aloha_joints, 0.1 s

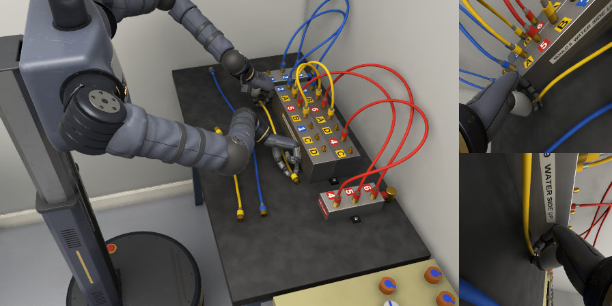R joints 56 -1 -101 61 8 -93 68, 576 -60 864, 11 -68 -73, 99 3 13, 1, tips 14 34 124, 16 57 126, 7 44 69, -10 40 61, -21 40 55. L joints 66 48 -99 98 27 -57 72, 562 240 899, 0 14 -99, -100 3 0, 0, tips 14 -36 124, 16 -58 126, 7 -44 68, -10 -41 60, -21 -40 54. Torso joints 823. Base. Camera 178 -896 1888, 16 67 -72, 97 -23 0
[1.153, 0.830, -1.727, 1.711, 0.477, -0.988, 1.262, 0.00, 0.014, -0.036, 0.124, 0.016, -0.058, 0.126, 0.007, -0.044, 0.068, -0.010, -0.041, 0.060, -0.021, -0.040, 0.054, 0.982, -0.013, -1.769, 1.067, 0.146, -1.618, 1.194, 0.01, 0.014, 0.034, 0.124, 0.016, 0.057, 0.126, 0.007, 0.044, 0.069, -0.010, 0.040, 0.061, -0.021, 0.040, 0.055, 0.823, 0.000, 0.000, 0.000]

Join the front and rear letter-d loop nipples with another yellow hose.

[1.153, 0.829, -1.727, 1.711, 0.478, -0.987, 1.261, 0.00, 0.015, -0.042, 0.123, 0.017, -0.052, 0.124, 0.007, -0.043, 0.068, -0.010, -0.041, 0.060, -0.021, -0.040, 0.054, 0.981, -0.013, -1.770, 1.065, 0.145, -1.617, 1.195, 0.00, 0.016, 0.040, 0.123, 0.017, 0.052, 0.124, 0.007, 0.044, 0.067, -0.010, 0.041, 0.059, -0.021, 0.041, 0.054, 0.823, 0.000, 0.000, 0.000]
